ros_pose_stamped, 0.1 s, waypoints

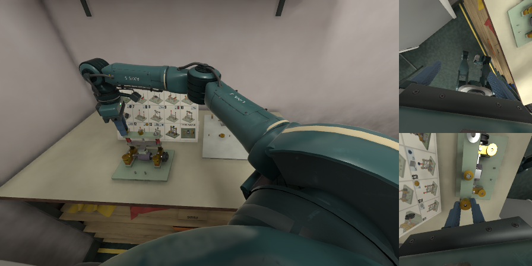R 581 -109 1004, 1 1 -100, -90 44 0, 24. L 305 177 1164, 0 0 -100, 0 -100 0, 110. Base. Head -42 40. Camera 93 -57 1321, 57 -51 -64, -67 -74 0
right_pose: {position: {x: 0.5806, y: -0.1092, z: 1.0043}, orientation: {x: -0.531, y: 0.847, z: 0.001, w: 0.004}}
right_gripper: {position: 0.0239}
left_pose: {position: {x: 0.3051, y: 0.1773, z: 1.1645}, orientation: {x: 1.000, y: 0.001, z: 0.000, w: 0.001}}
left_gripper: {position: 0.1100}
base: {forward: 0.0000, left: 0.0000, turn_left: 0.000}
head: {pan: -0.735, tilt: 0.697}

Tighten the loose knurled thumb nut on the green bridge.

right_pose: {position: {x: 0.5803, y: -0.1096, z: 1.0052}, orientation: {x: -0.501, y: 0.866, z: 0.001, w: 0.004}}
right_gripper: {position: 0.0000}
left_pose: {position: {x: 0.3050, y: 0.1773, z: 1.1645}, orientation: {x: 1.000, y: 0.001, z: 0.000, w: 0.001}}
base: {forward: 0.0001, left: 0.0001, turn_left: 0.001}
head: {pan: -0.732, tilt: 0.698}
